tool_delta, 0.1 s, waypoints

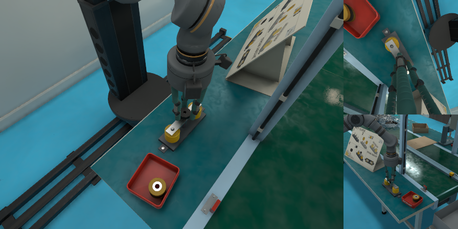R 43 465 334, 0 100 0, -89 0 46, 33. Camera 1299, 1 82 57, 100 -1 0

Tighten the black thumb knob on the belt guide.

R501499499500501553495
